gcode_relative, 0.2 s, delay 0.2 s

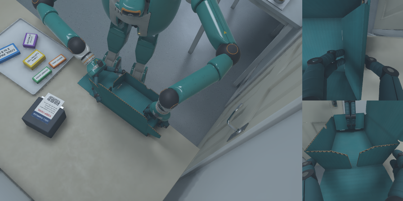R 459 70 889, 30 87 -39, 95 -32 1, 126, tips 0 -88 137, 12 90 136, -12 90 136. L 531 289 885, -1 -5 -100, 32 95 -5, 35, tips 0 28 146, 12 -25 146, -12 -24 146. Base. Camera 992 248 1963, -45 0 -89, -34 93 17

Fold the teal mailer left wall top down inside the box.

T1 M100 (index) 0.0 1.9 -0.7
T2 G91 G1 X1.5 Y0.3 Z4.5 A2.9 B-1.1 C-5.8 S66.4
T2 M100 (thumb) 0.0 -4.1 1.3
T2 M100 (middle) 0.0 4.2 0.8
